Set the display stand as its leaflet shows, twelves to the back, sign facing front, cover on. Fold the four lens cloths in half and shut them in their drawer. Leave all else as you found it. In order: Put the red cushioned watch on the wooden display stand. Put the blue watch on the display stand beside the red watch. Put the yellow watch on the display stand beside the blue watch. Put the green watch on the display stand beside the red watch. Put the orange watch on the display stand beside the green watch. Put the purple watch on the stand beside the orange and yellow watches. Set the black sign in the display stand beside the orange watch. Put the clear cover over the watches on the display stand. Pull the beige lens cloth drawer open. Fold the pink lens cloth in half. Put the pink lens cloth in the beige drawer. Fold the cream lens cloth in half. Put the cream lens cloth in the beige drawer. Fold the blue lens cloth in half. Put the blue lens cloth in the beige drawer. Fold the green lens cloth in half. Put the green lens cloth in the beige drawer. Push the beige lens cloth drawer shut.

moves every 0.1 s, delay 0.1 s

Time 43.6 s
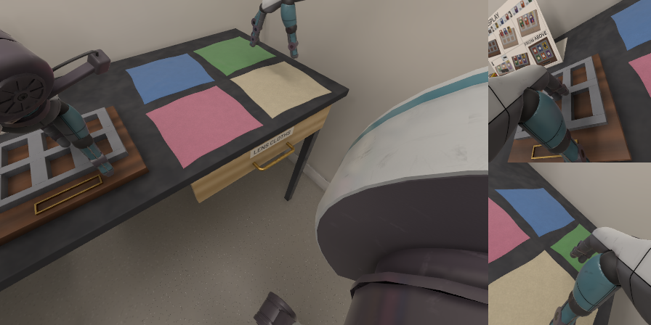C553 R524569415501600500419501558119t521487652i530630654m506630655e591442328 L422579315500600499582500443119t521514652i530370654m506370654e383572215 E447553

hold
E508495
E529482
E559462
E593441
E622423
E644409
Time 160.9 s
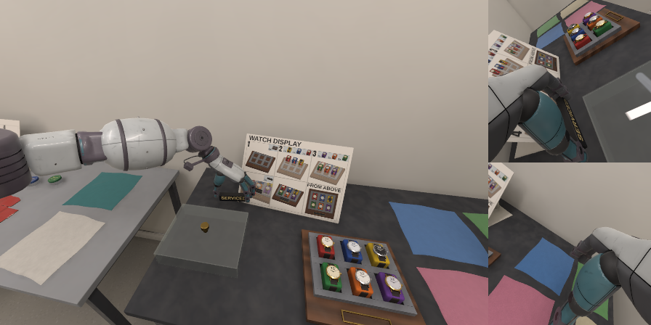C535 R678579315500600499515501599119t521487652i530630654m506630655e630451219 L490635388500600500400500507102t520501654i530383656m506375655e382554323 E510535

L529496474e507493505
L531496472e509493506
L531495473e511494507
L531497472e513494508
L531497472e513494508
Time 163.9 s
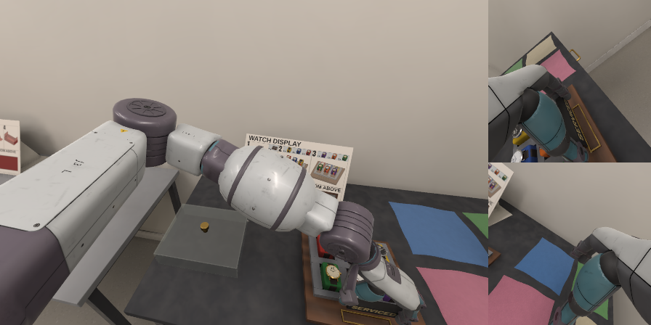C535 R678579315500600499515501599119t521487652i530630654m506630655e629451219 L578636302501600504403500522101t522501654i530383656m505376655e451549346 E510535

L504522499e507514499
L504520500
L503516499
L502510499
L501505500
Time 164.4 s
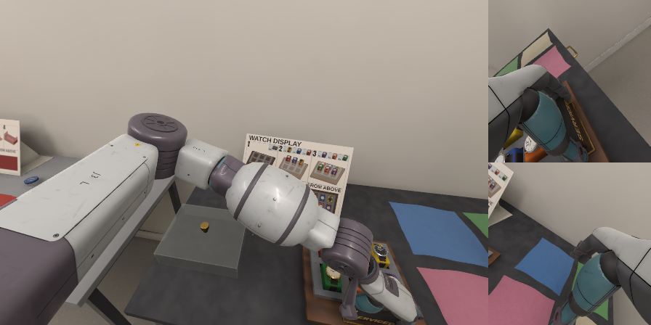C535 R678579315500600499515501599119t521487652i530630654m506630655e629451219 L581647301501600504403500523101t521501654i530383656m505376655e454557345 E510535

L500502500
hold
hold
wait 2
L500500500
L500502500
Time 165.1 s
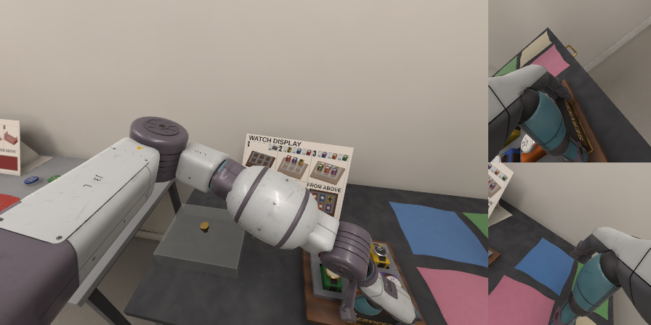C535 R678579315500600499515501599119t521487652i530630654m506630655e629451219 L581648301501600504403500523101t521501654i530383656m505376655e455558345 E510535

L500503500
L500504500
L500504500
L499505500
L499504500
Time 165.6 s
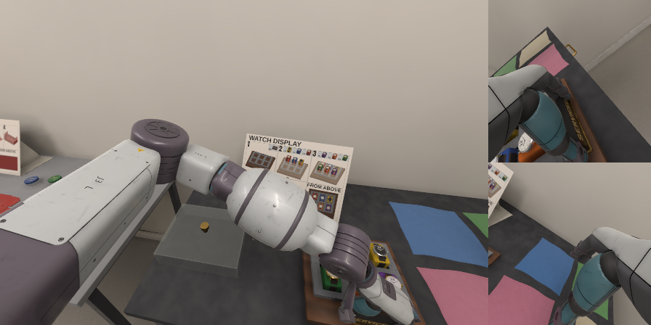C535 R678579315500600499515501599119t521487652i530630654m506630655e629451219 L581650301501600504403500523101t521501654i530383656m505376655e455560345 E510535

L499504500
hold
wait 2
L500501500
L500500500
L499499500
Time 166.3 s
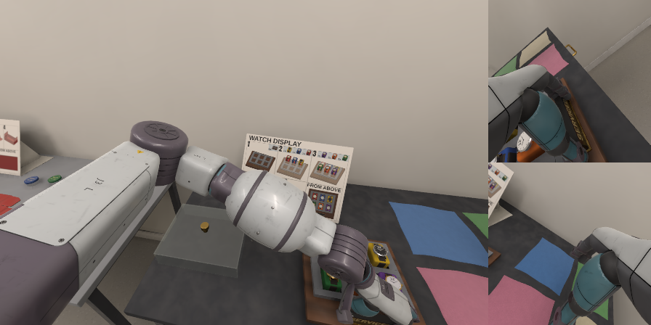C535 R678579315500600499515501599119t521487652i530630654m506630655e629451219 L581651301502600504403501523101t521501654i530383656m505375654e454561345 E510535

hold
L499500500
L499501500
L499502500
hold
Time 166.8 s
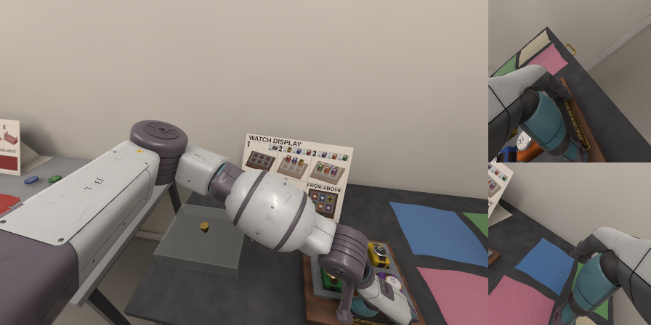C535 R678579315500600499515501599119t521487652i530630654m506630655e629451219 L580651301501600504403500523101t521501654i530383656m505375654e454560345 E510535

L500501500
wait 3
Lt499497501m501504501
Lt501500500m500501500
Lt500501500i500499500m500499500
hold
Lt500501500i500498500m500499500
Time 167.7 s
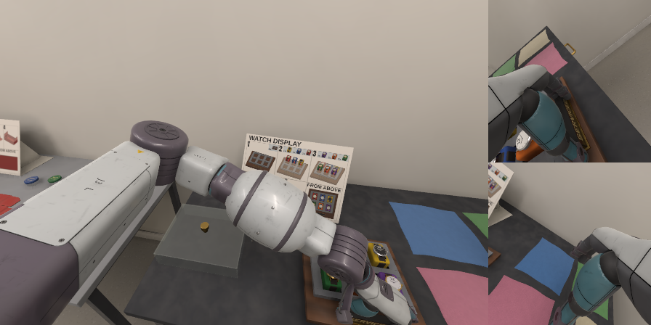C535 R678579315500600499515501599119t521487652i530630654m506630655e629451219 L580651301501600504403500523104t521503654i530383656m505374654e454561345 E510535

Lt500501500i500498500m500499500
Lt500505500i500496500m500495500
Lt500509499i500492499m500496500
Lt501508498i500493498
Li500495499m501500500
Li500496498
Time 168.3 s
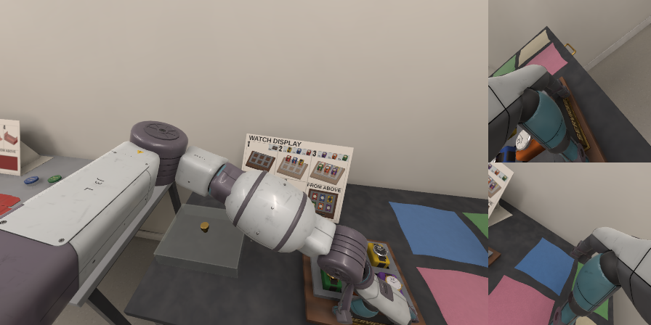C535 R678579315500600499515501599119t521487652i530630654m506630655e629451219 L580651301501600504403500523119t521512652i530375655m505370654e454561345 E510535

Li500496499
Lt500501500
hold
hold
hold
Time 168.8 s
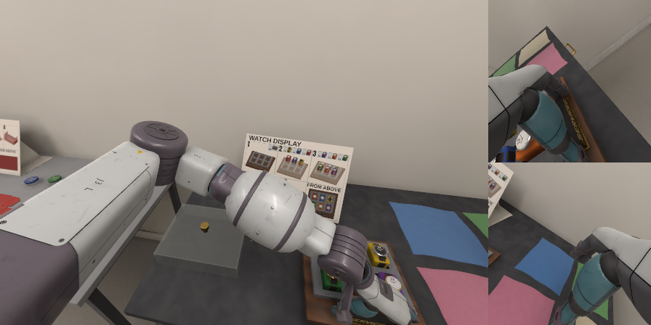C535 R678579315500600499515501599119t521487652i530630654m506630655e629451219 L580651301501600504403500523119t521514652i530370654m506370654e454561345 E510535

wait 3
L501499500
L502496500
L503492500
L502487499
L501482499
L500480500e500481501
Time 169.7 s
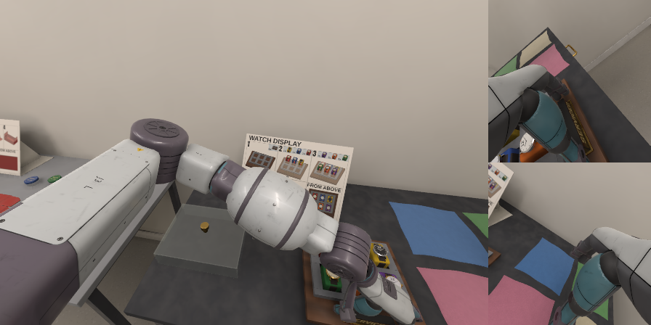C535 R678579315500600499515501599119t521487652i530630654m506630655e629451219 L581648300501600504403500523119t521514652i530370654m506370654e455559345 E510535

L500480500e501481501
L500484500e500486501
L500490500e501493500
L500494501e500496500
Le500498500
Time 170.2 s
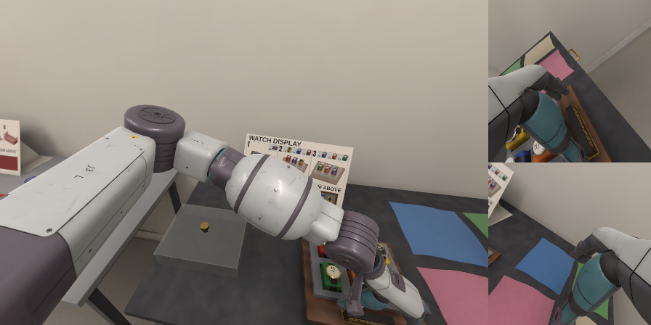C535 R678579315500600499515501599119t521487652i530630654m506630655e629451219 L581640301501600504403500522119t521514652i530370654m506370654e454552345 E510535

hold
hold
L496498502t500499500i500501500m500501500
L490495506i500504501m500502500
L478489514t500496501i500505501m500505500
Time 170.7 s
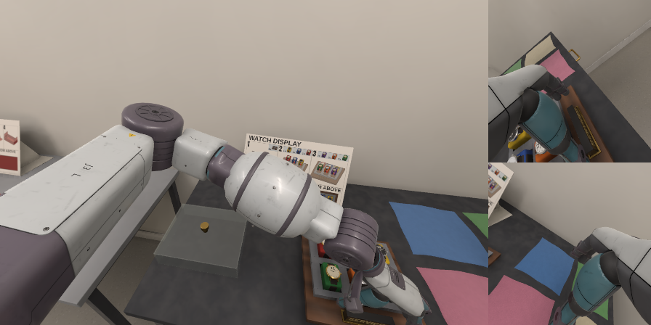C535 R678579315500600499515501599119t521487652i530630654m506630655e629451219 L580638301501600504403500523119t521513652i530372654m506370654e454551345 E510535

L467484520t500494501i500505501m500505500
L460481524t500492501i500506500m500505500
L458481525t500493500i500505500m500505500e453476495
L457485526t500495500i500504500m500505500
L457489526499499501500t500495500i500505500m500505500
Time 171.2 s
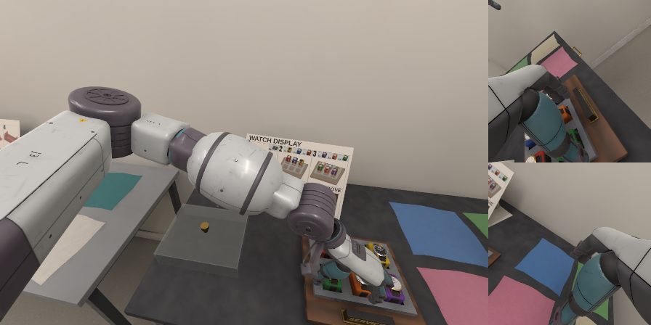C535 R678579315500600499515501599119t521487652i530630654m506630655e630452219 L562630311502600505403501523103t522503653i530381655m506378654e434543344 E510535

L456495526t500495500m500505500
L455497526499499501500t500494500i500504500m500505500e451492486
L453498526499499501500i500504500m500505500
L454497526499498501500t500496500i500505500m500505500
L454498525t500496500i500504500m500505500
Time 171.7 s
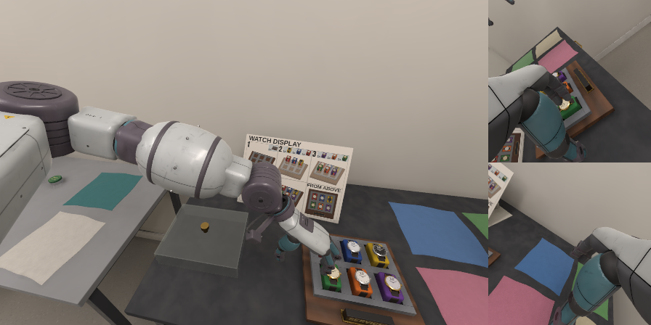C535 R679580315500600499515501599119t521487652i530630654m506630655e630452219 L538628324502600503402501521089t522496653i530388655m506386654e407538337 E510535

L455498526t500495500i500505500m500505500e455500479
L455497527499498501500t500496500i500504500m500505500e458500478
L455497526t500498500i500501500m500501500e460502477
L454498526499498501500t500494500i500503500m500502500e461505475
L455497526t500497500m500503500e465504475
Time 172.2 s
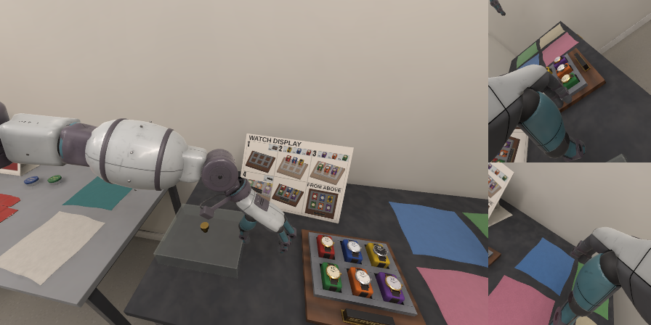C535 R678579315500600499515501599119t521487652i530630654m506630655e629451219 L513626336501600502402501518078t522491653i530393655m506392654e384539324 E510535

L455497526500499501500t500495500i500505500m500505500e468504475
L454498526499498501500t500496500i500505500m500505500e471505476
L455498526499498501500t500496500i500505500m500505500e474504477
L455498526t500496500i500505500m500505500e475504477
L457498525500499501500t500496500i500505500m500505500e479503479
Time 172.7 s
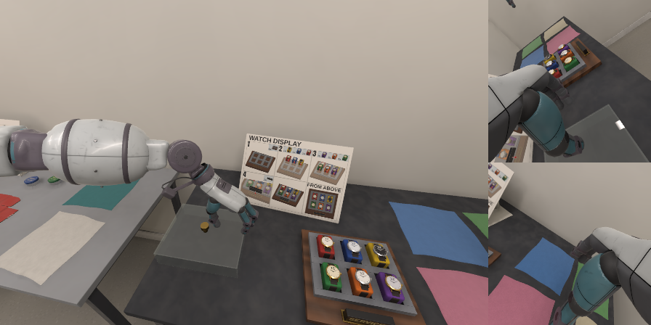C535 R678579315500600499515501599119t521487652i530630654m506630655e630451219 L489624348501600501401501516064t522484653i530400655m506399654e367542310 E510535

L459501522t500501500i500501500m499500500e483503482
L468508515499499501500t500497500i500503500m500501500
L478512509t499500500i500501500m500501500
L483516504t500499500m500501500
L486515503t500496500i500503500m500502500
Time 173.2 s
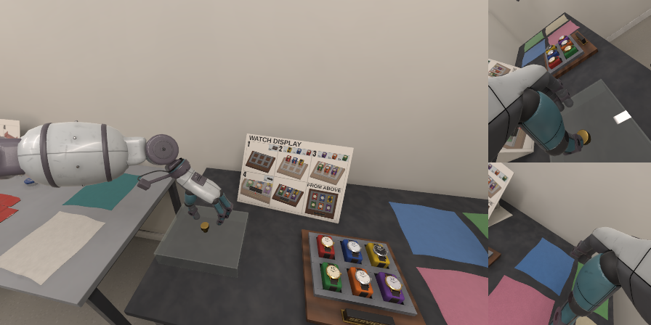C535 R678579315500600499515501599119t521487652i530630654m506630655e630451219 L472627356501600500401501514058t521481653i530404655m506402654e359545301 E510535

L490511502t500499500i500501500m500501500
L494506501t500496500i500502500m500502500
Lt500501500i500498500m500501500
hold
hold
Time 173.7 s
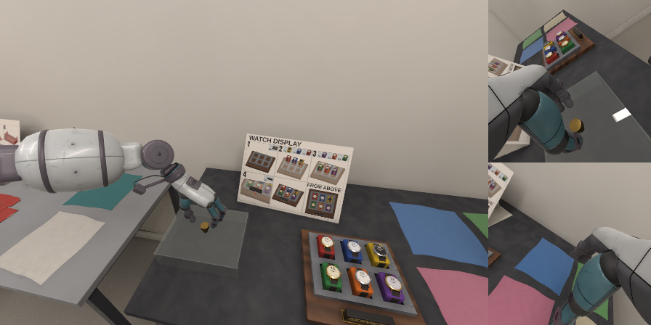C535 R678579315500600499515501599119t521487652i530630654m506630655e630451219 L468631357501600500401501514054t522479653i530405655m506404654e357547299 E510535

hold
L500502500t500499500i500501500
L500504500t500498500i500502500m500502500
L501509500m500501500
L501513500t500494500i500504500m500502500
